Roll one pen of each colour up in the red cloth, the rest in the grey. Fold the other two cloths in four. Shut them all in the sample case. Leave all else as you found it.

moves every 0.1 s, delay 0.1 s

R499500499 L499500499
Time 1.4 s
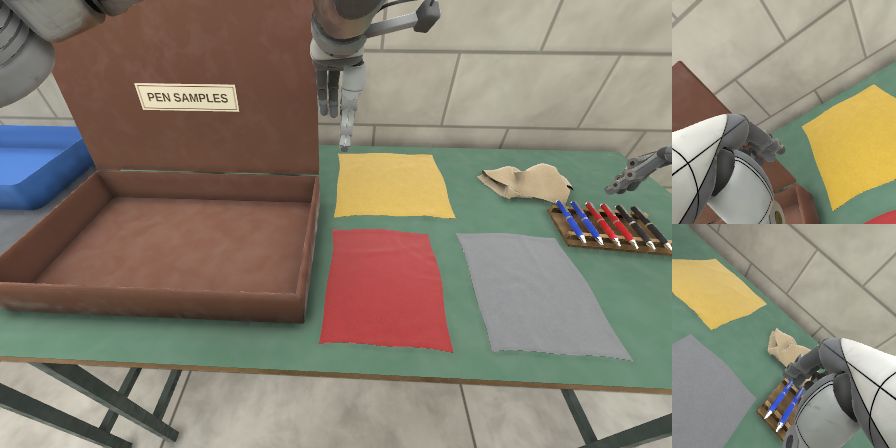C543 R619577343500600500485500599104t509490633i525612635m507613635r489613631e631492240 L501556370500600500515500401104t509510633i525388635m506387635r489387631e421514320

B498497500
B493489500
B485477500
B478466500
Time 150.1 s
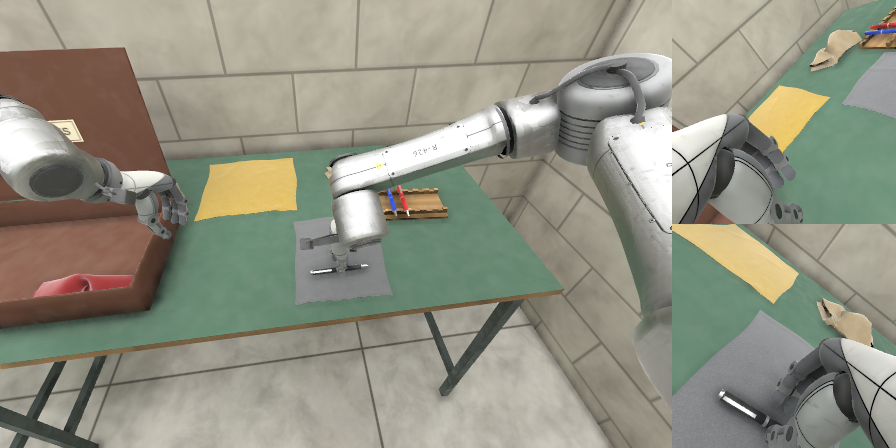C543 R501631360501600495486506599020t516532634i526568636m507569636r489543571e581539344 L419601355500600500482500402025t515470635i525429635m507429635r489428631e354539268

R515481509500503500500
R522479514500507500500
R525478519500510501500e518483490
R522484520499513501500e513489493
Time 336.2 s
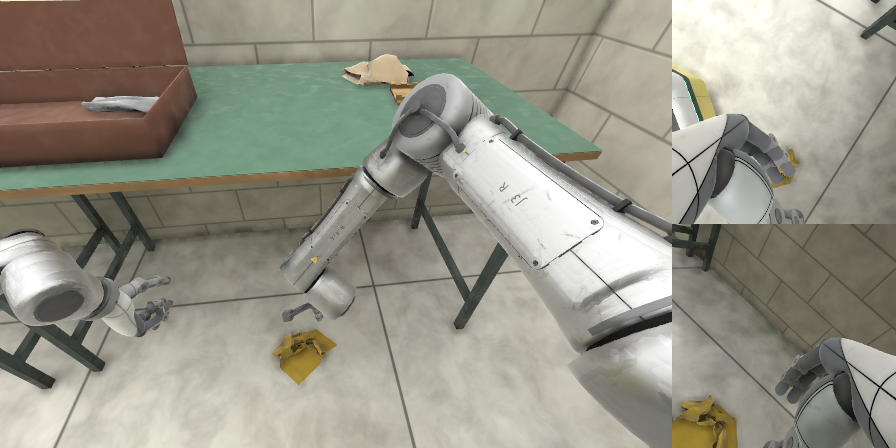C543 R484671355500600500467500594049t513518634i526583636m507583635r489543571e534546344 L409635338524550583513413548035t514475634i526424636m507424635r489457571e349564250

R500522499e500522500 L501522499e500522501
R500523500e500523500 L500523500e500523500
R501520500e500520500 L500520500e500521500
R501521500e500521500 L501521499e500522500
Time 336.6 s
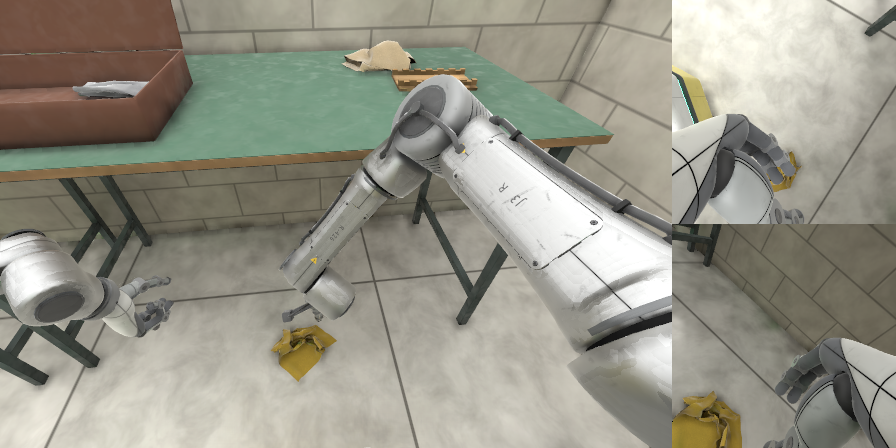C543 R484671355500600500467500594049t513518634i526583636m507583635r489543571e534546344 L409635338524550583513413548035t514475634i526424636m507424635r489457571e349564250

R501522500e500522500 L501522499e500522500
R500522499e500521500 L501521500e500521501
R500521499e500521500 L500520500e500521501
R500522499e500522500 L500522499e500523500
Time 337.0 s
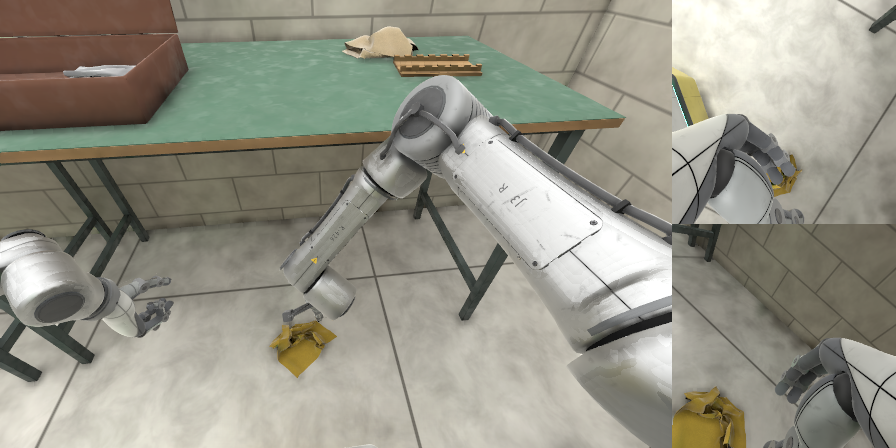C543 R484671355500600500467500594049t513518634i526583636m507583635r489543571e534546344 L409635339524550583513413548035t514475634i526424636m507424635r489457571e349564250

R500523500e500523500 L500524499e500524500
R501524500e500524500 L501524499e500524501
R501523500e500523500 L501522500e500523501
R500521500e500521500 L501520500e500522500
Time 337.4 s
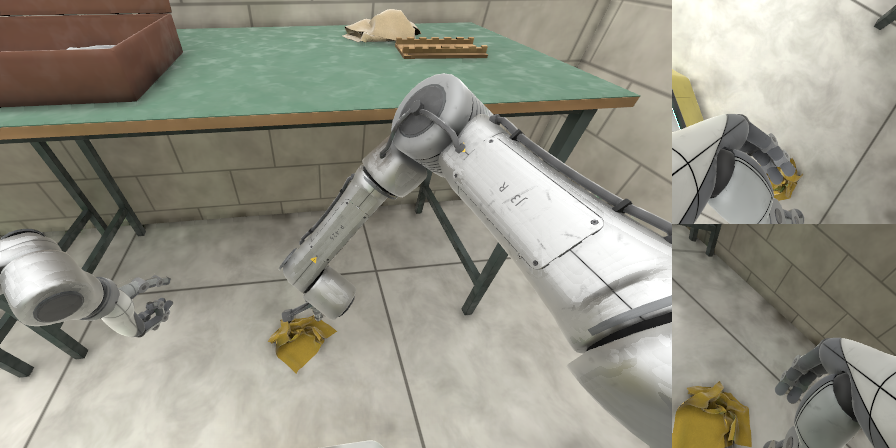C543 R484671355500600500467500594049t513518634i526583636m507583635r489543571e534546344 L409635338524550583513413548035t514475634i526424636m507424635r489457571e349564250

R500518500e500518500 L500518500e500519500
R500515499e500516500 L500515499e500516500
R501512499e501512500 L500512499e500513500
R501509500e500509500 L501508500e500509501
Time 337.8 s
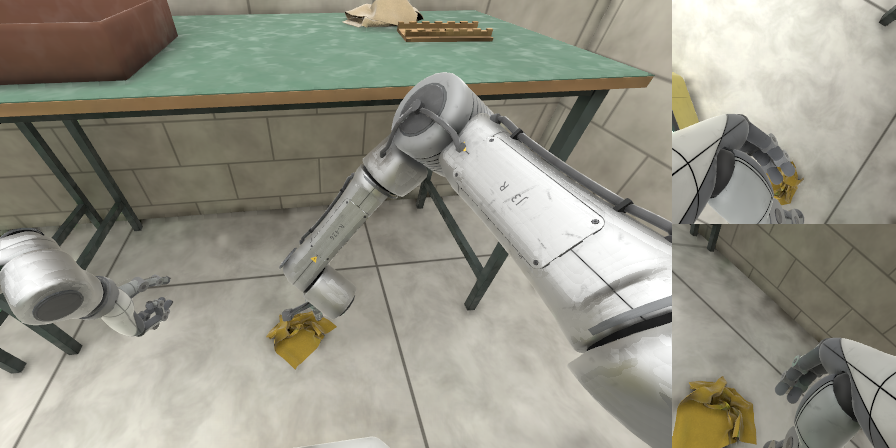C543 R484670355500600500467500594049t513518634i526583636m507583635r489543571e534545344 L409634338524550583513413548035t514475634i526424636m507424635r489457571e349563250

R500505500 L501505500e500505501
hold
R500501499
hold
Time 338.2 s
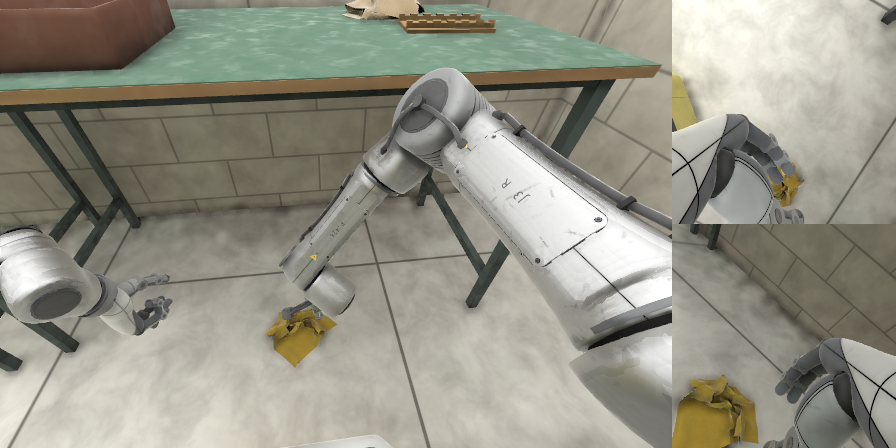C543 R484669355500600500467500594049t513518634i526583636m507583635r489543571e534544344 L409633338524550583513413548035t514475634i526424636m507424635r489457571e348563250

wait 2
R500502500 L500501500
R500506500e500506500 L500505500e500506500
R501511500e500511500 L500511499e501511501
R501517499e501517500 L501517499e500517500
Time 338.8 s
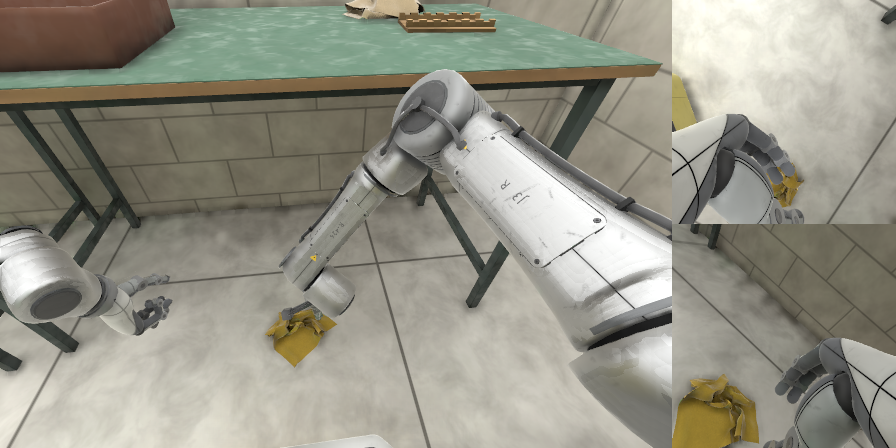C543 R484669355500600500467500594049t513518634i526583636m507583635r489543571e533544344 L409634339524550583513413548035t514475634i526424636m507424635r489457571e348562250

R500521500e500521500 L501521500e500522500
R500527500e500526500 L500526500e500526500
R500529500e500529500 L500529500e501526501
R501524499e500524500 L501524499e500523501
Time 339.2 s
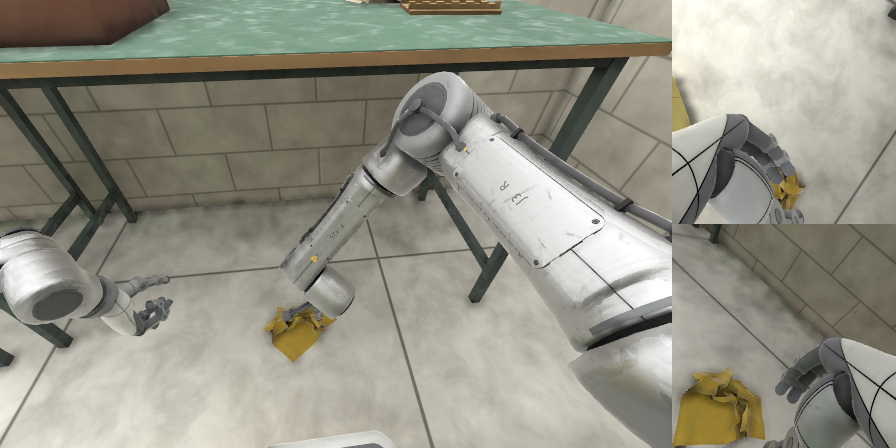C543 R484671355500600500467500594049t513518634i526583636m507583635r489543571e533544344 L409635339524550583513413548035t514475634i526424636m507424635r489457571e349562250

R500522500e500522500 L501522499e500522500
R500521500e500521500 L500520499e500521500
R500522500e500522500 L500522500e500522500
R501521500e500521500 L501521500e500522501
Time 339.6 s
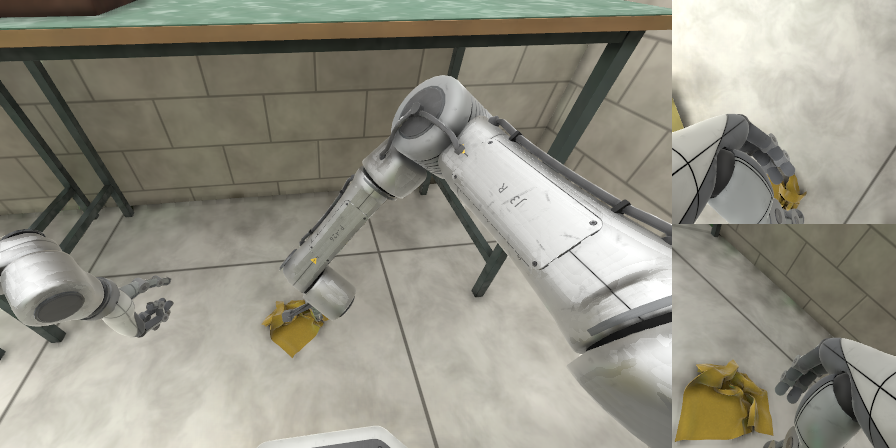C543 R484671355500600500467500594049t513518634i526583636m507583635r489543571e533545344 L409635338524550583513413548035t514475634i526424636m507424635r489457571e349563250

R501522500e500522500 L501522500e500523501
R500523499e500523500 L500522500e500523500
R500523500e500524500 L500523499e500523500
R500523500e500523500 L500523499e500522500
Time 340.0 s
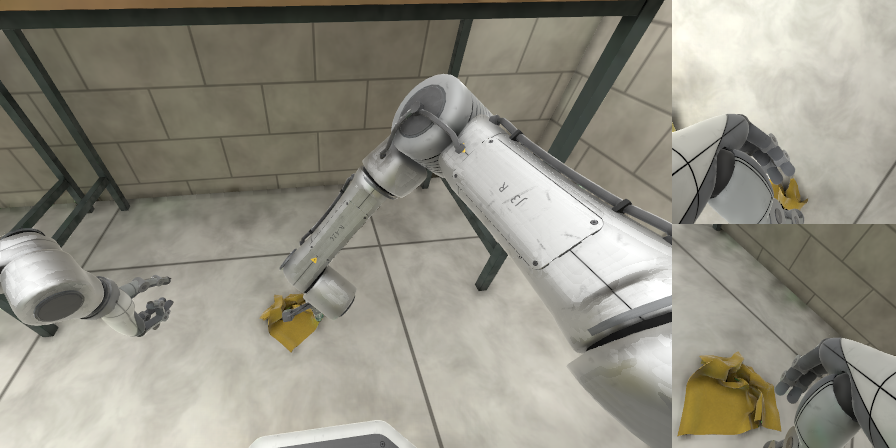C543 R484671355500600500467500594049t513518634i526583636m507583635r489543571e533545344 L409635339524550583513413548035t514475634i526424636m507424635r489457571e349563250

R500522500e500522500 L500523500e500522501
R500523500e500523500 L500522500e500523501
R500524500e500524500 L501523500e500524500
R500522499e500521500 L501521499e500522500
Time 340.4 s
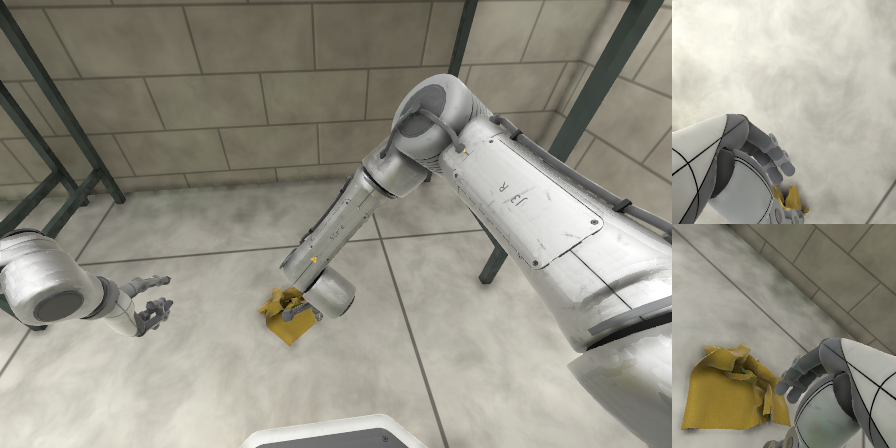C543 R484671355500600500467500594049t513518634i526583636m507583635r489543571e533544344 L409635338524550583513413548035t514475634i526424636m507424635r489457571e349562250

R500518500e500518500 L500519500e500520500
R501515500e501515500 L500515500e500517500
R501510500e501510500 L500510500e500512500
hold
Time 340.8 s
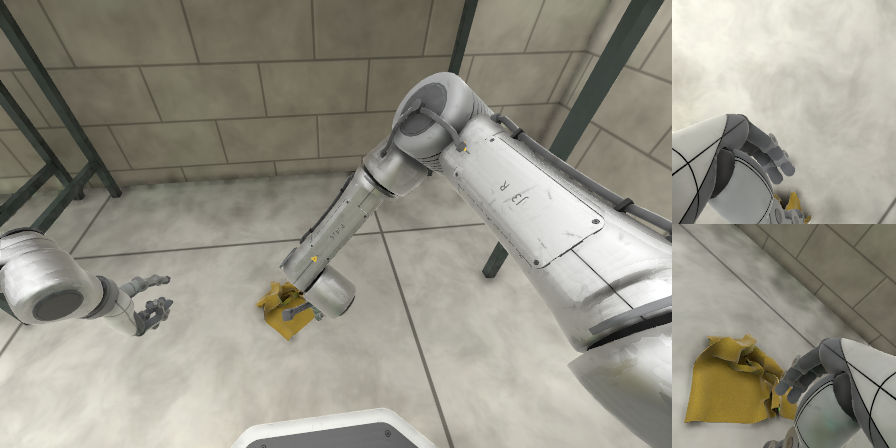C543 R485670355500600500467500594049t513518634i526583636m507583635r489543571e534544344 L409634339524550583513413548035t514475634i526424636m507424635r489457571e349563250

hold
hold
hold
hold
R495505498500502500500t501504500i500497500m500498500
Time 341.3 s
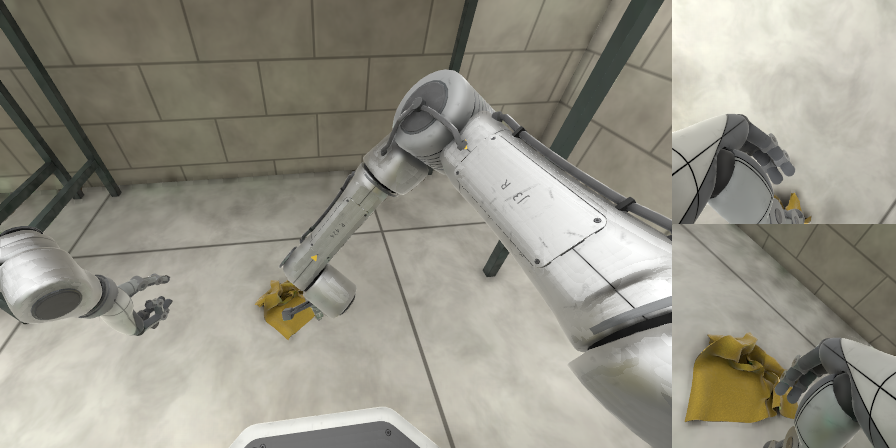C543 R485670355500600500467500594049t513518634i526583636m507583635r489543571e534544344 L409634339524550583513413548035t514475634i526424636m507424635r489457571e348563250

R489508497500504500500t501507500i500494500m500495500
R484512496501506500500t501506500i500494500
R481513495501507500500t501504500i500494500m500495500e489523497
R479515494501508500500t501504500i500496500m500495500e494530498
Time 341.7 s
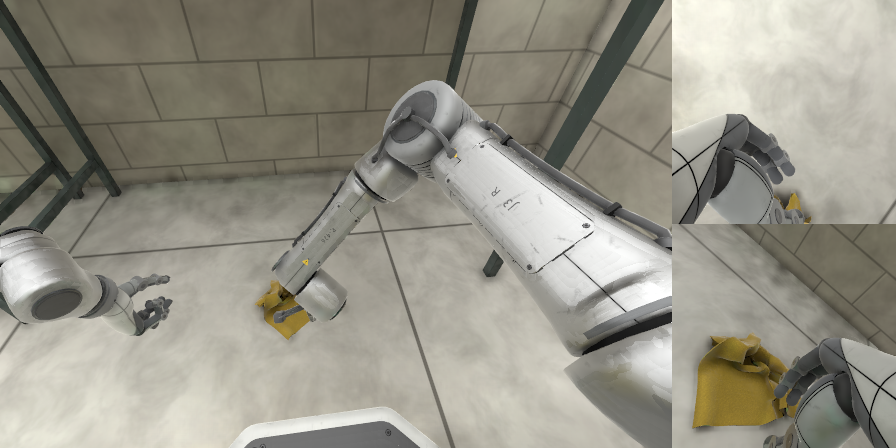C543 R480672354500600500472500596039t514524634i526578636m507579635r489543571e530548343 L409634339524550583513413548035t514475634i526424636m507424635r489457571e348563250

R479515494501508501500e498533498
R480515495501508501500t500505499i500496499r500500499e499534497
R481516495501508501500t500499500i500499500r500500499
R485520496500506500500t500501500i500499500m500499500
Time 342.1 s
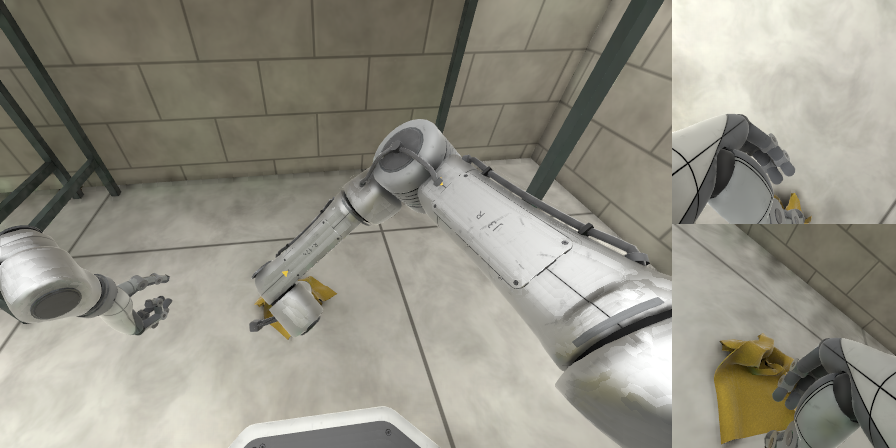C543 R472678352500600501484499599030t515528634i526574636m507575635r489543571e528561342 L409633339524550583513413548035t514475634i526424636m507424635r489457571e348563250

R489522497500504500500t500499500i500501500r500500501
R495521499r500500501
R498519499
R500515500
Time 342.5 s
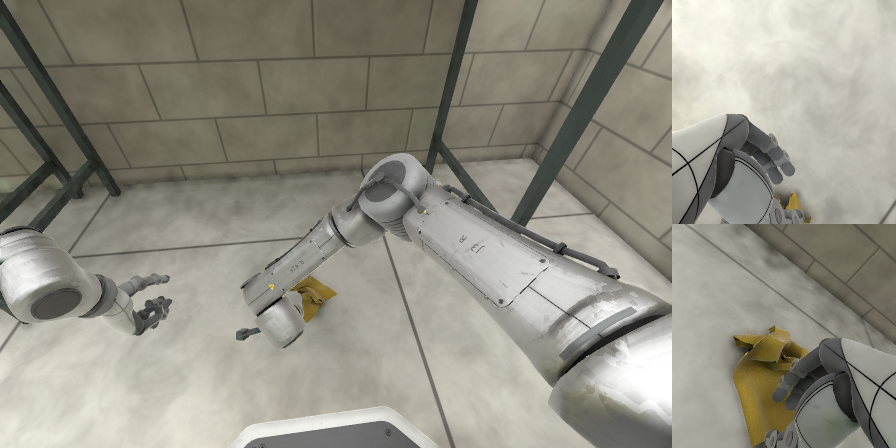C543 R467687350500600501490499600029t515528634i526573635m507574635r489543571e524571339 L409634339524550583513413548035t514475634i526424636m507424635r489457571e348563250

R500511500
hold
hold
hold
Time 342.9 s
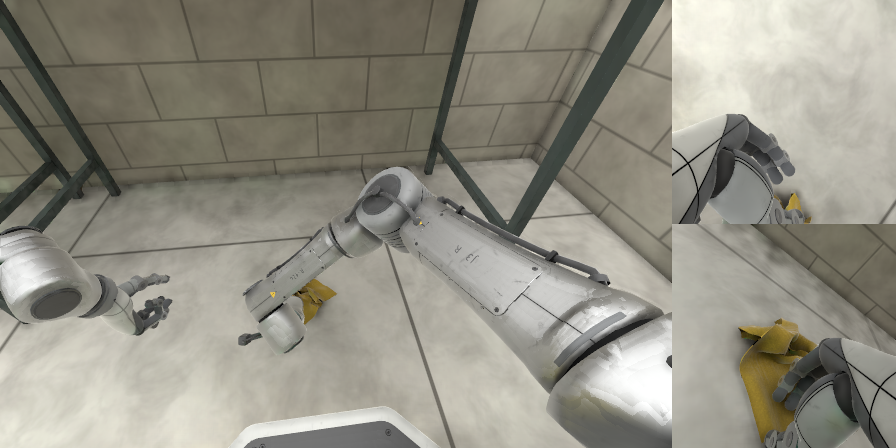C543 R467691350500600501490499600030t515528634i526573635m507574635r489543571e523575338 L409634339524550583513413548035t514475634i526424636m507424635r489457571e348563250

hold
R500501500
R500501501
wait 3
R499502500
R498504499501500500500
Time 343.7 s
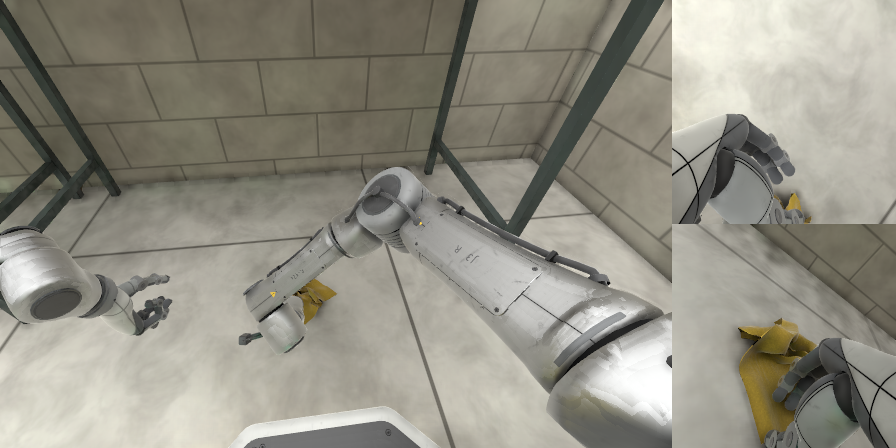C543 R467691350500600501490499600030t515528634i526573635m507574635r489543571e523575338 L409634339524550583513413548035t514475634i526424636m507424635r489457571e348563250

R498505499
R499505499
hold
hold
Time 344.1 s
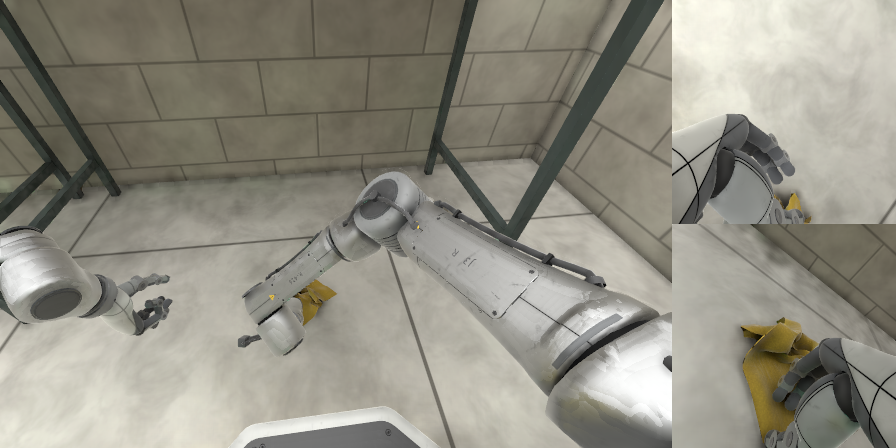C543 R466693350500600502490498599029t515528634i526573635m507574635r489543571e522576337 L409634339524550583513413548035t514475634i526424636m507424635r489457571e348563250

R499503500t500502500i500499500m500499500r500500499
R499504500t500505499i500497499m500497499r500500497
Rt500506499
R500504499r500500497
Rt500505499r500500497
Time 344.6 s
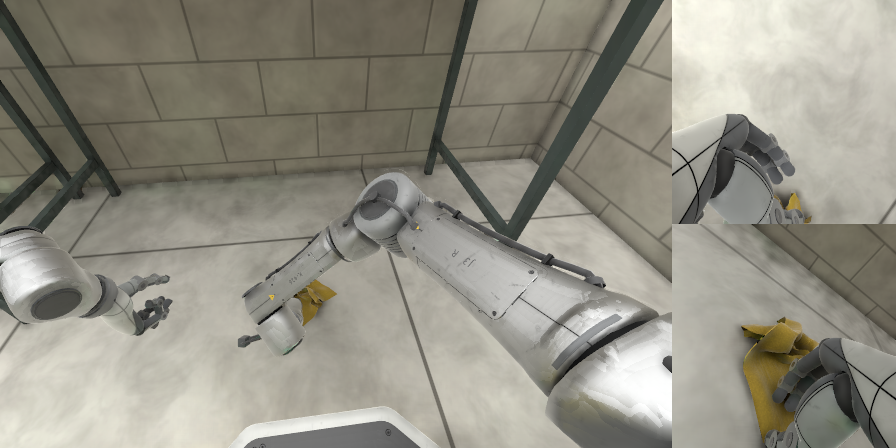C543 R466693350500600501490499599027t515528633i526571635m507571634r489543569e522577337 L409634339524550583513413548035t514475634i526424636m507424635r489457571e348563250

Rt500504500r500500497
Rt500506499i499499500m500499500r500501497
Rt501515497i499494499m500495499
Rt502525492i499489497m500490496r500501498
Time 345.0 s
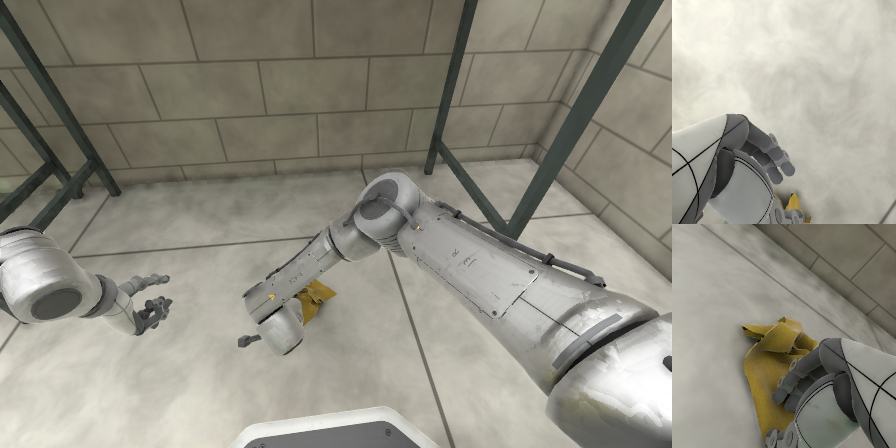C543 R466693350500600501490499599025t515529634i525570634m507571634r489544565e522576337 L409634339524550583513413548035t514475634i526424636m507424635r489457571e348563250

Rt502526491i499489497m499489496r500501498
Rt501517493i499490497m499491497r500501497
Rt499508497
Rt499508498i499492499m500496500r500501498
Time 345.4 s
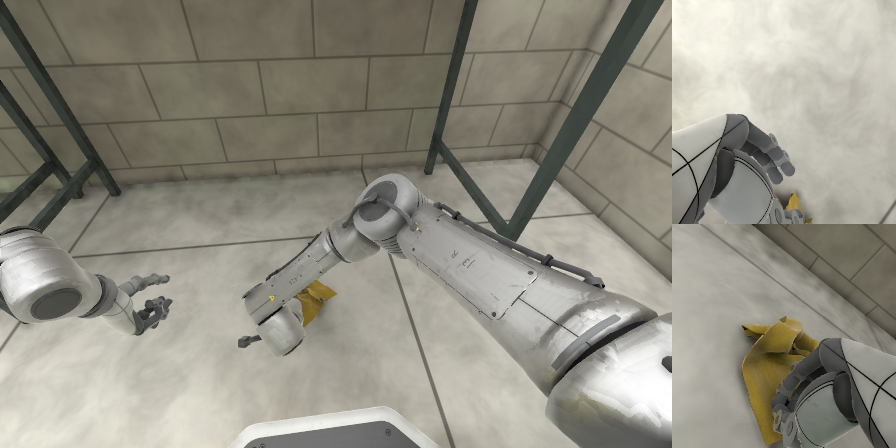C543 R466693350500600502490498599000t519552627i525562632m506559630r489545563e522577337 L409634339524550583513413548035t514475634i526424636m507424635r489457571e348563250

Rt497484507i501506503m501507505r500498510
Rt497487507i501503503m501504505
Rt498492505i501501502m501502504
Rt500499503i501500502m500498502
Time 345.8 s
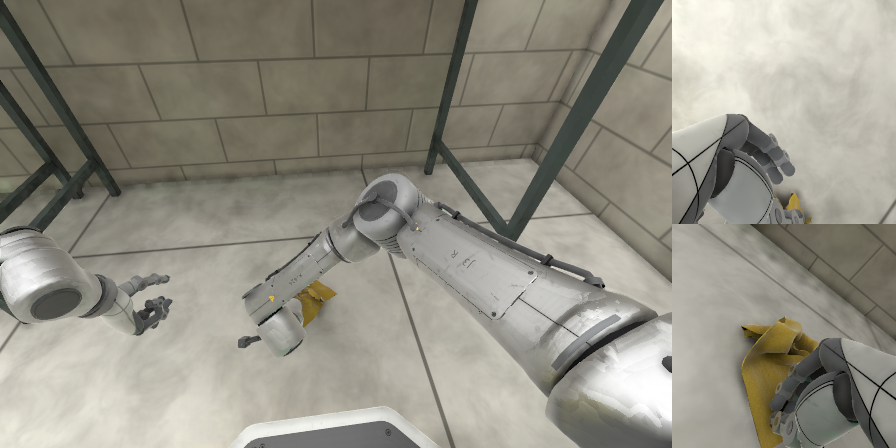C543 R466693350500600502490498599001t518544632i525562634m506561634r489543569e522577337 L409634339524550583513413548035t514475634i526424636m507424635r489457571e348563250

Rt500500502i501498501m500496501
R500501500t500502501i500496500m500495500
Rt500503501i500494500m500495500
Rt501504500i500494500m500494500
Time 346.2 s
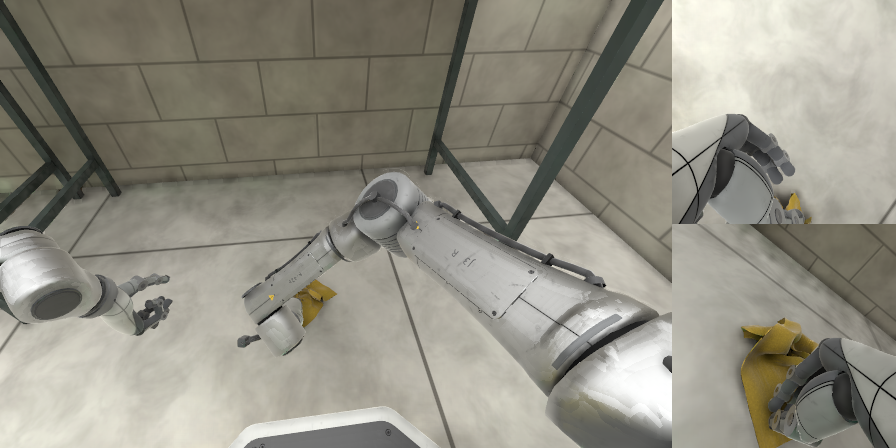C543 R466693350500600502490498599000t518545634i526559636m507557636r489544572e522576337 L409634339524550583513413548035t514475634i526424636m507424635r489457571e348563250

Ri500494500
Rt501508497i499495498m500496498
Rt502520493i497490496m499492495r500500497
Rt504531487i495485494m498488492
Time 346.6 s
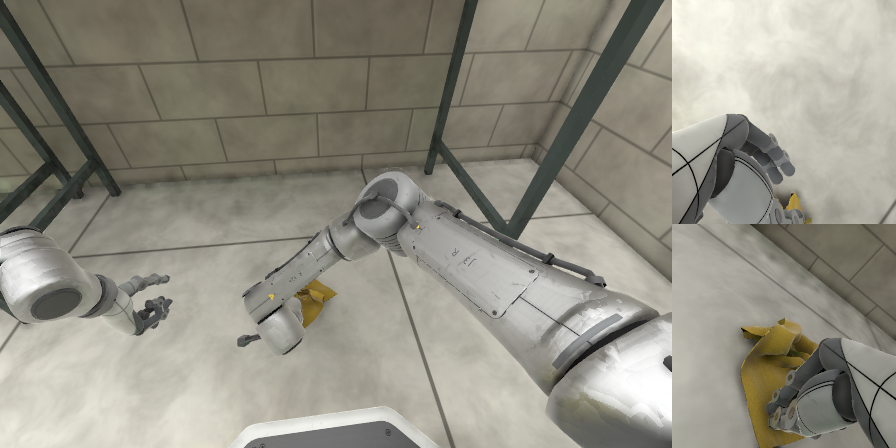C543 R466692350500600502490498599000t518546635i527555636m507553636r489544572e522576337 L409634339524550583513413548035t514475634i526424636m507424635r489457571e348563250

Rt504532485i495484493m498487492r500500497
Rt504531485r500500497
Rt504530485r500500497
Rt503530486i492487494m497487493r500500497
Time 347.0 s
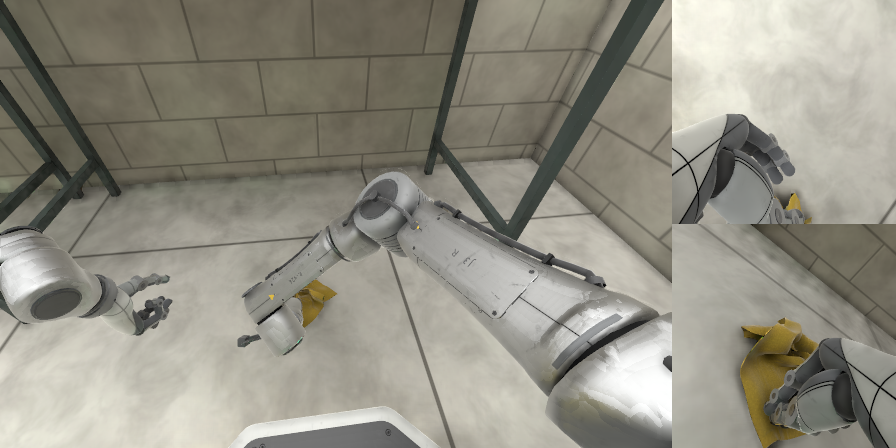C543 R466693350500600502490498599000t519550634i529553635m508551634r489544568e522576337 L409634339524550583513413548035t514475634i526424636m507424635r489457571e348563250

Rt503530486r500501497
R500497501t502524489i493490496m498492495r500500499
R500490501t499502497i497501499m501508499r500500502
R499482502t496480501i498517500m502529505r500499506
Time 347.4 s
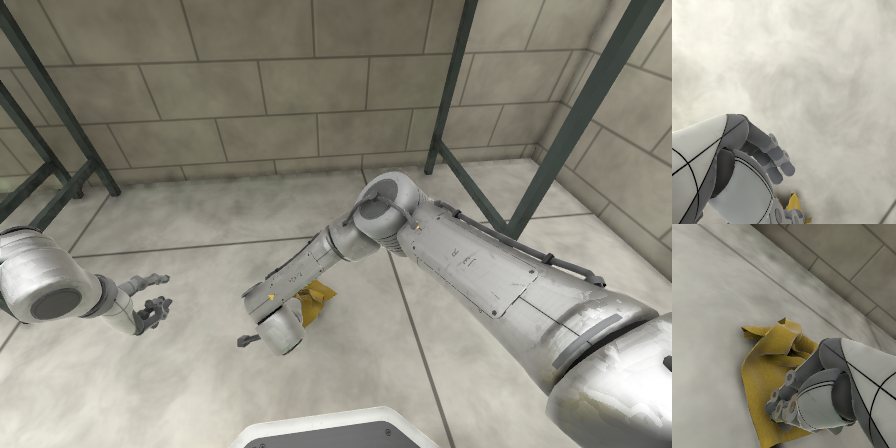C543 R466692350500600502490498599000t519553634i528556636m506547633r489544564e522576337 L409634339524550583513413548035t514475634i526424636m507424635r489457571e348563250

R499475504t495467501i499517499m501530504r500500506
R498473508501501500500t495470502i499519499m501523503
R495475512503503500500t497483500i499512499m499511499r500500502
R492479516504504500500
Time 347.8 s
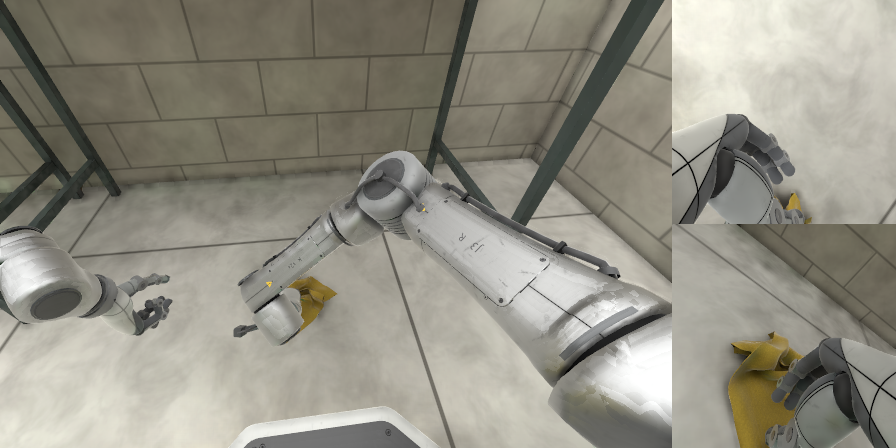C543 R465683352500600503491498600032t515527635i526575636m507576636r489544571e523568339 L409634339524550583513413548035t514475634i526424636m507424635r489457571e348563250

R491482520504505500500
R489485523505505501500
R489490524505505501500t500499500
R489495526505504500500
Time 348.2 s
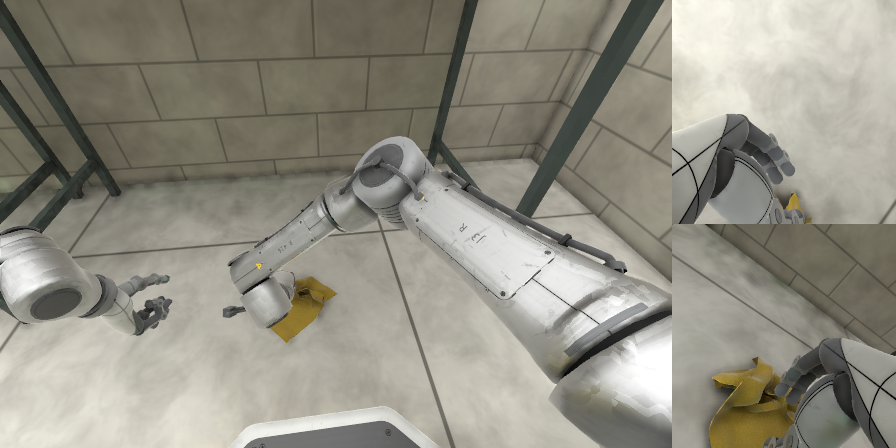C543 R461674360500600509497491600044t514521634i525581635m507581635r489543571e521564339 L409634339524550583513413548035t514475634i526424636m507424635r489457571e348563250

R489499527505503500500
R488501527505503500500
R488502526505503500500
R489504526505503500500
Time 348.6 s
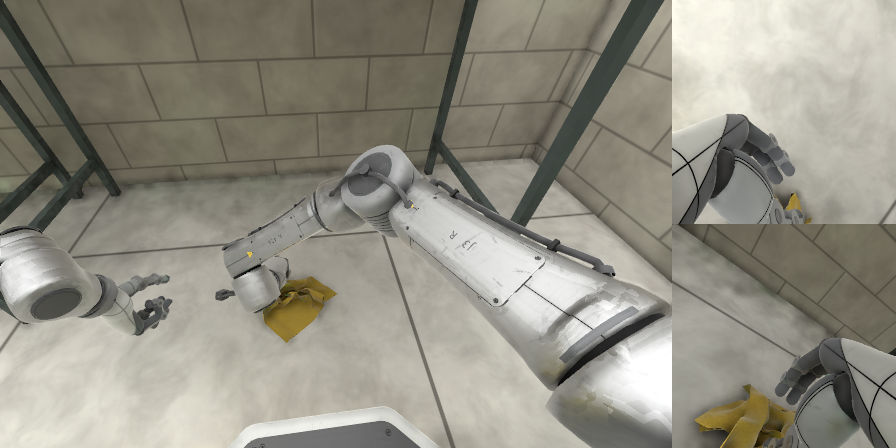C543 R456673372501599515503485599045t514520634i525581635m507581635r489543571e517567337 L409634339524550583513413548035t514475634i526424636m507424635r489457571e348563250

R489507525504502500500
R491514520503501501500e495530491
R495522512503501501500e502537490
R499527506e503538489
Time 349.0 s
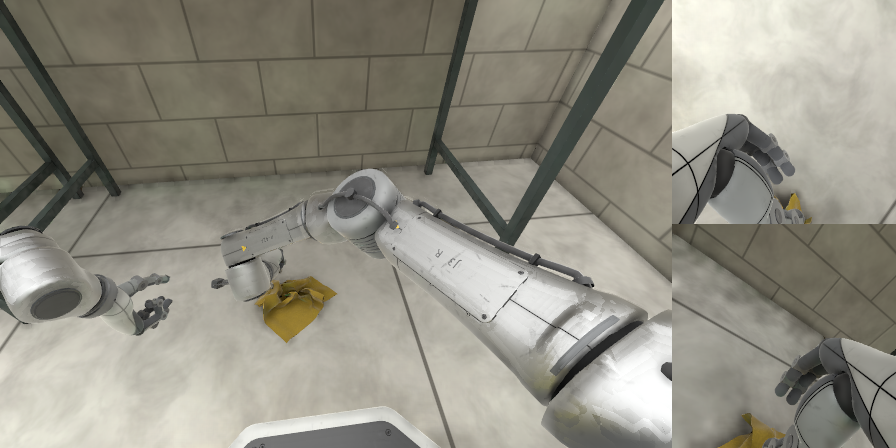C543 R451676382502598520506480598045t514520634i525581635m507581635r489543571e513575333 L409634339524550583513413548035t514475634i526424636m507424635r489457571e349563250

R500525503e502532488
R500521502e501525489
R499516500e500519491
R500511500
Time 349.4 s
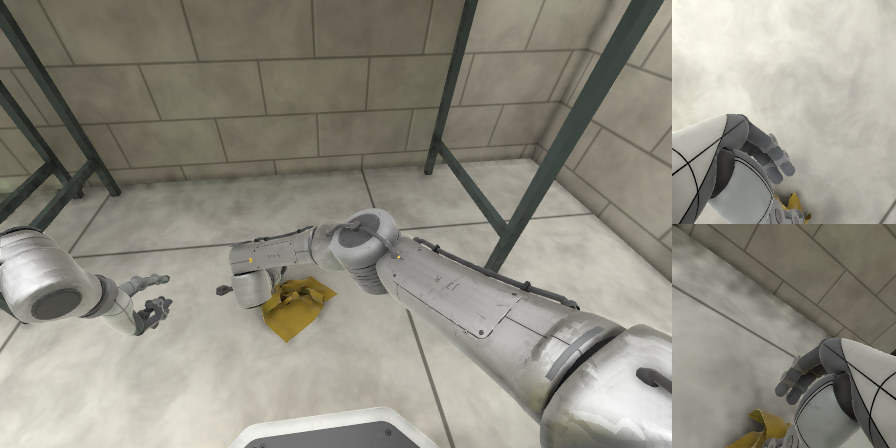C543 R451686384502598521507479598045t514520634i525581635m507581635r489543571e514588328 L409634339524550583513413548035t514475634i526424636m507424635r489457571e348563250

hold
hold
hold
hold
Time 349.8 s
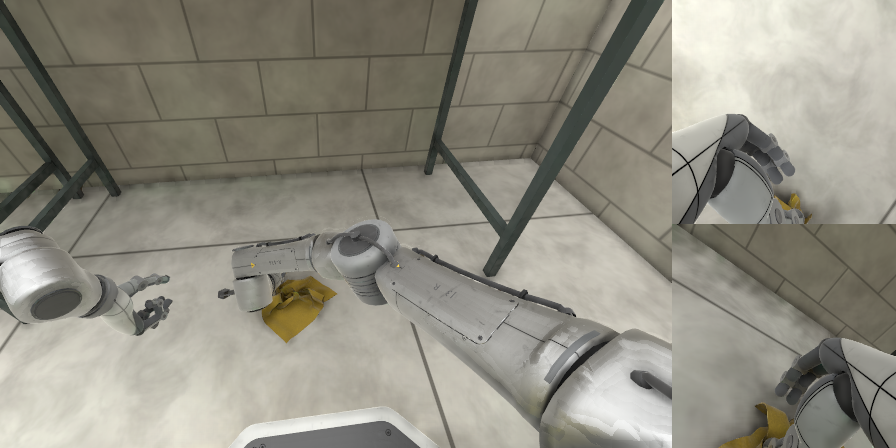C543 R451689384501598521507479597045t514520634i525581635m507581635r489543571e513591327 L409634339524550583513413548035t514475634i526424636m507424635r489457571e348563250

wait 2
R500501500498500500500t501504500i500497500m500497500
R500502500497500500500t501505500i500496500m500495500e504504500
R500502500497500501500t501505500i500496500m500495500e505506500
R500502500498500501500t501505500i500496500m500495500e505506500
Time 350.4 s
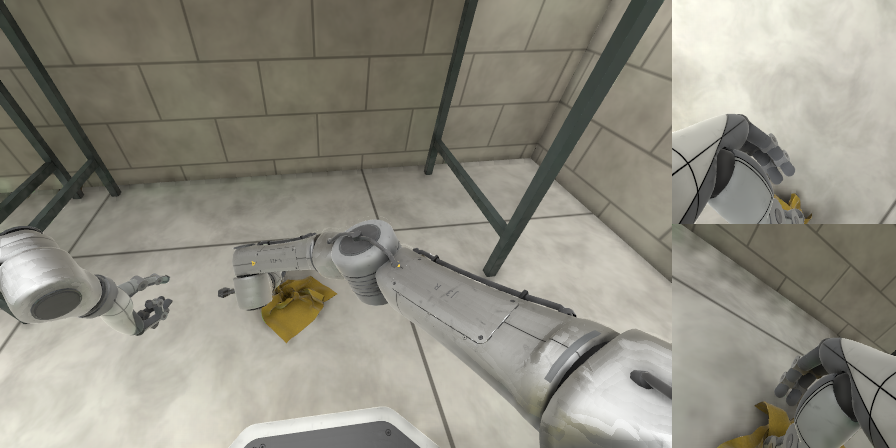C543 R451689384502598519507481598039t514523634i525579635m507579635r489543571e514592327 L409634339524550583513413548035t514475634i526424636m507424635r489457571e348563250

R500502500498500500500i500496500m500495500e504505499
R500503499497500500500t501504500i500496500m500495500e504505499
R500502500497500501500t501504500i500496500m500495500e504504499
R501502500498500501500t501504500i500496500m500495500e504504499
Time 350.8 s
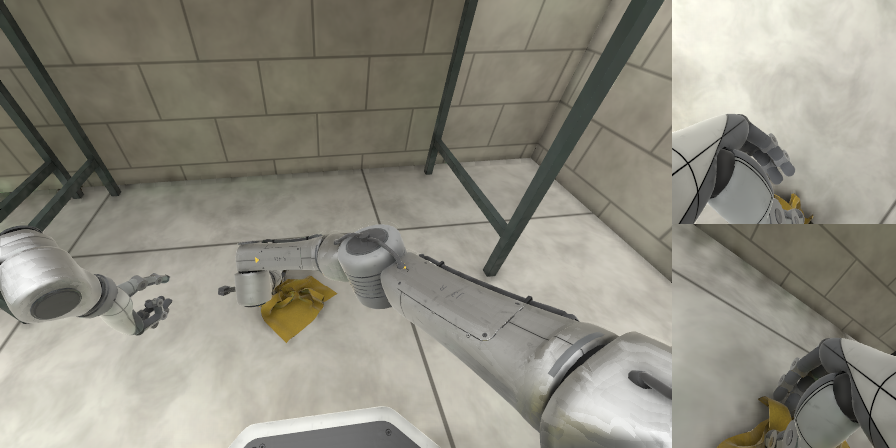C543 R451690384501599515507485599029t515528634i525574635m507572635r489543571e516594327 L409634339524550583513413548035t514475634i526424636m507424635r489457571e348563250

R501502500498500500500t501504500i500496500m500495500e502503499
R500502500497500500500t501504500i500496500m500495500
Rt501504500i500496500m500495500
Rt501504500i500496500m500495500
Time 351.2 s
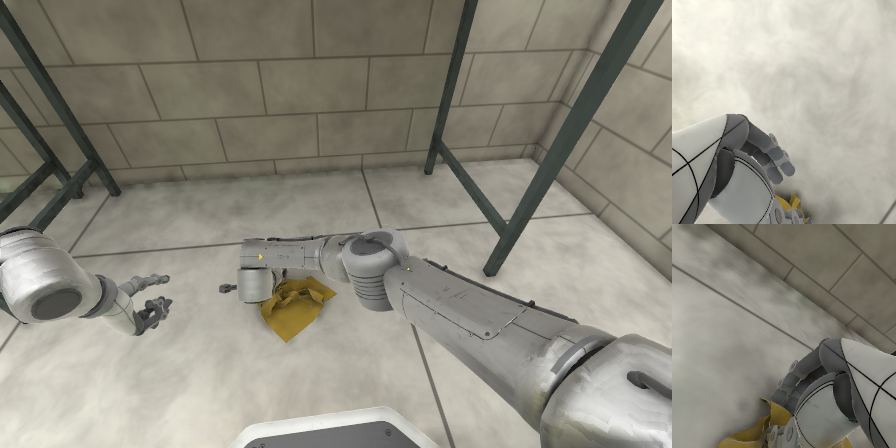C543 R451691384501599511507489599019t516533634i525569635m507566635r489543571e517595327 L409634339524550583513413548035t514475634i526424636m507424635r489457571e348563250

Rt501505500i500495500m500495500
Rt501505500i500495500m500495500
Rt501505500i500495500m500495500
Rt501505500i500495500m500494500
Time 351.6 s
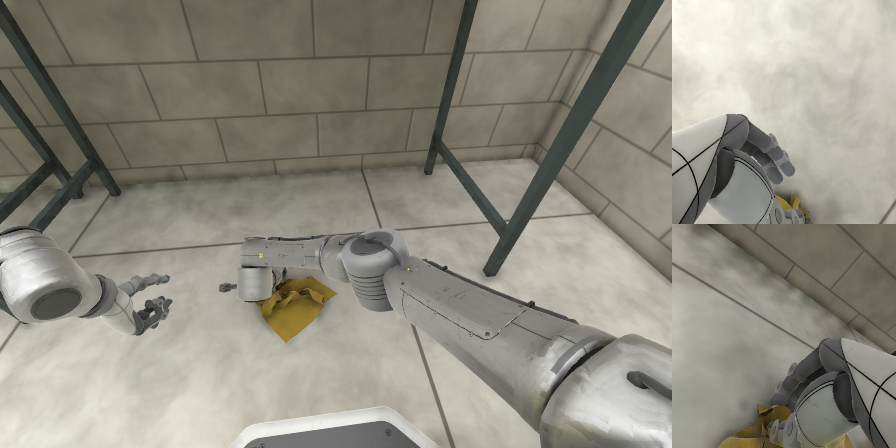C543 R451691384501599511507489599008t516537635i525563635m507560636r489543571e517595327 L409634339524550583513413548035t514475634i526424636m507424635r489457571e348563250

Rt501505500i500495500m500494499
Rt501506500i500495500m500493499
Rt501507500i500494500
Rt501503499i500494499m500497498
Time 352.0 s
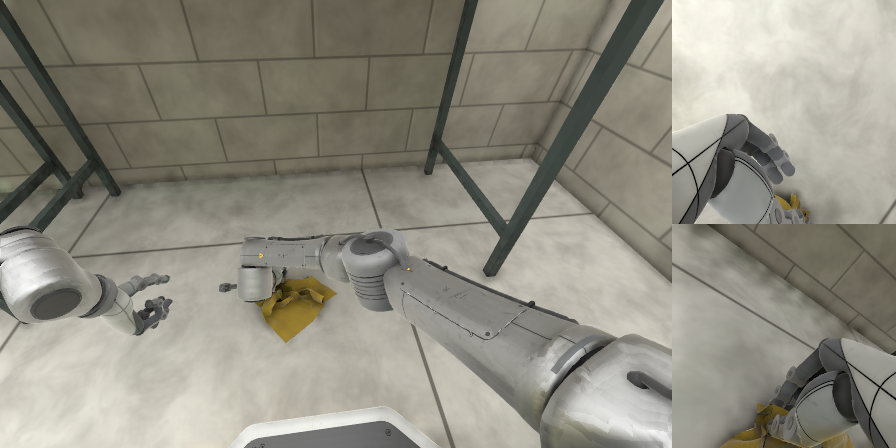C543 R451691384501599511507489599002t517540636i526558636m507557637r489543571e517595327 L409634339524550583513413548035t514475634i526424636m507424635r489457571e348563250

Rt501508498i499496499m499494497
Rt502515496i498494498m499491496r500500499
Rt503522493i497492497m499488495r500500497
Rt503525491i497490496m498487494
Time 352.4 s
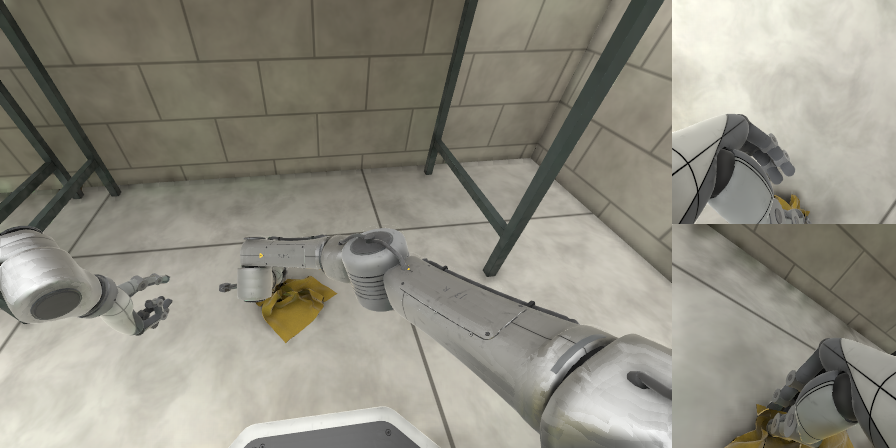C543 R451691384501599511507489599000t517540636i526556636m507556637r489543571e517595327 L409634339524550583513413548035t514475634i526424636m507424635r489457571e348563250

Rt503525491r500500497
Rt503524491r500500497
Rt503523492r500500497
Rt503523492r500500497
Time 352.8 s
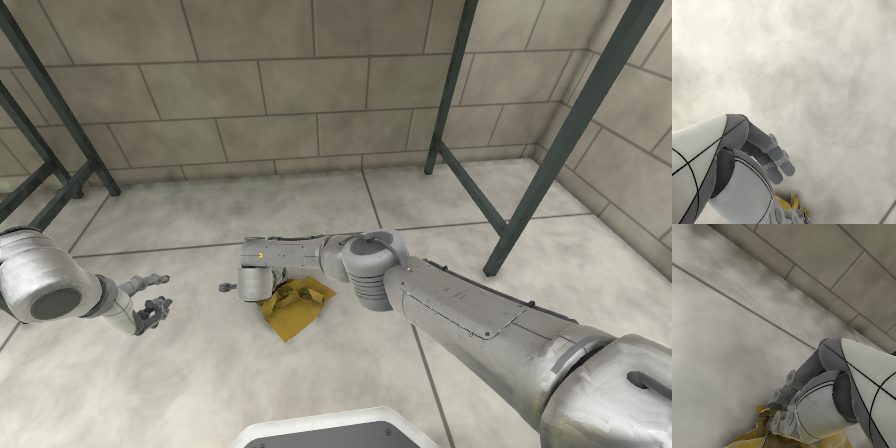C543 R451691384501599511507489599000t517542636i526556636m504552636r489543567e517595327 L409634339524550583513413548035t514475634i526424636m507424635r489457571e348563250

R501496498t503523492r500501497
R501491497t503523492r500501497
R502486496t503523492r500501497
R502483495t503522492
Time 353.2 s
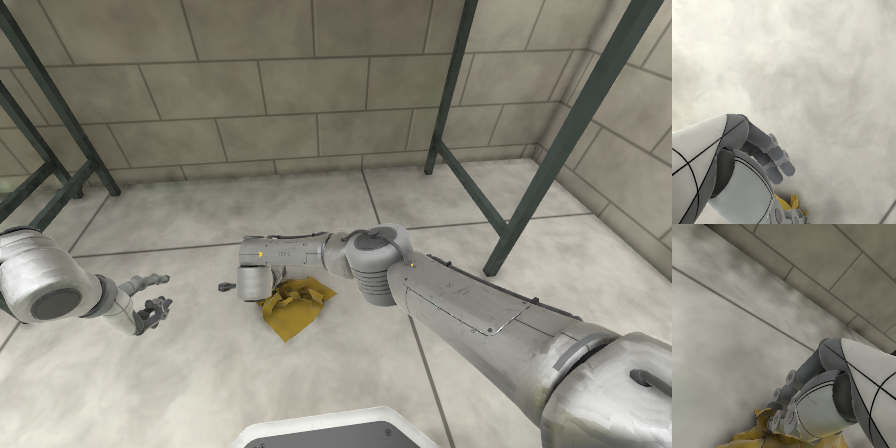C543 R451688383501599511507489599000t517542636i526557636m504552636r489544563e518594328 L409634339524550583513413548035t514475634i526424636m507424635r489457571e348563250

R502481493t503522492r500501498
R502481494t503522492
R501483495t503522492r500502499
R501486495t503522492
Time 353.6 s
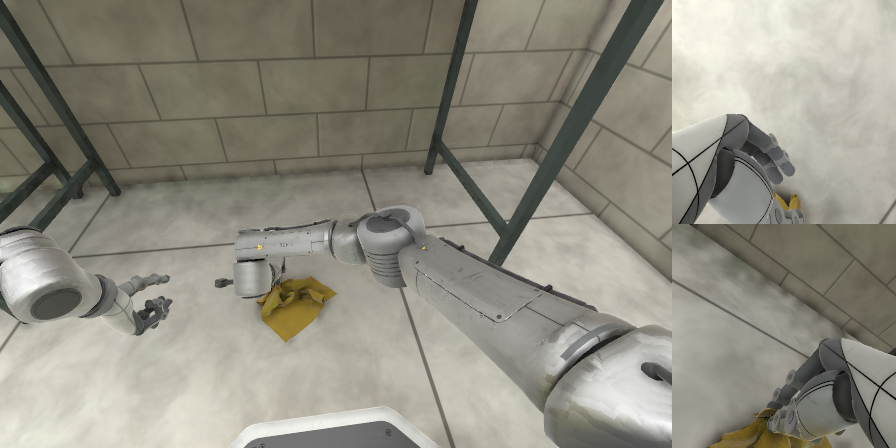C543 R452680380501599511507489599000t517543636i526557636m504552636r489545561e523588333 L409634339524550583513413548035t514475634i526424636m507424635r489457571e348563250

R501489496t503522492
R501492498t503522492
R500496498t503522492
Rt503522492
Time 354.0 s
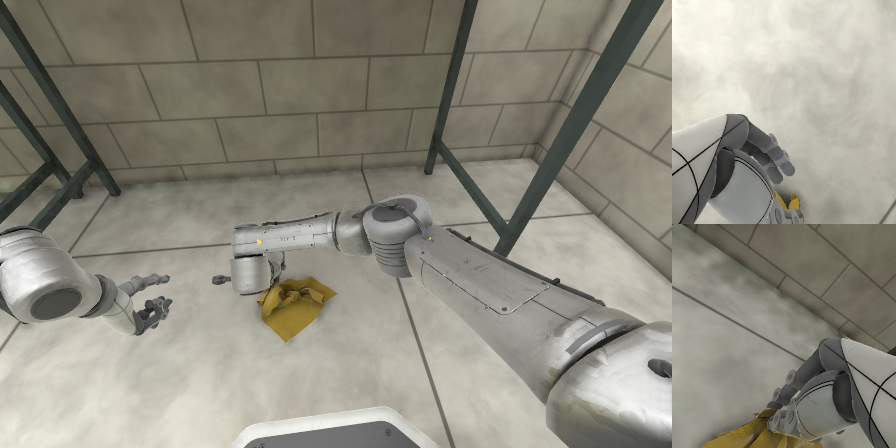C543 R452676379501599511507489599000t517543636i526557636m504552636r489547560e525585335 L409634339524550583513413548035t514475634i526424636m507424635r489457571e348563250

Rt503522492
Rt503522492
R501500500t503524490i497487495m501490494
R504494496500499500500t503527488i496486494m501489493
R508487491499499500500t503527488
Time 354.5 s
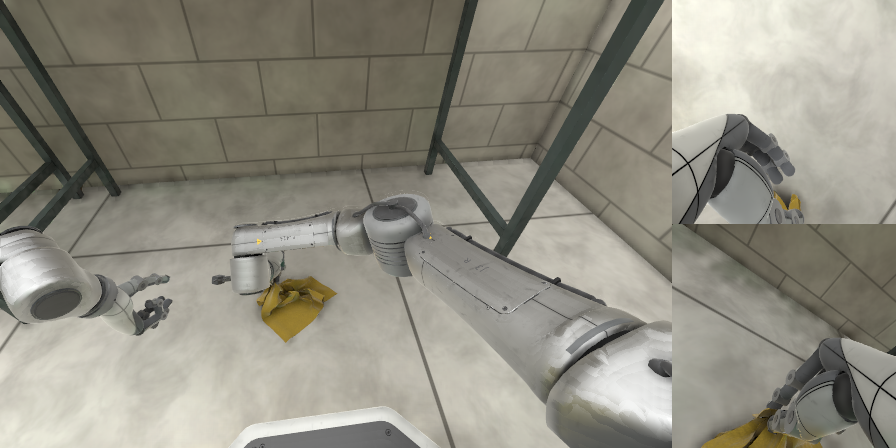C543 R452675379501599511507489599000t517543635i527557636m503551635r489547560e525585335 L409634339524550583513413548035t514475634i526424636m507424635r489457571e348563250

R512479487499498500500t503527489
R515475483498497500500t503527489
R517473481498497500500t503527489e527482512
R517472481497498500500t503527489
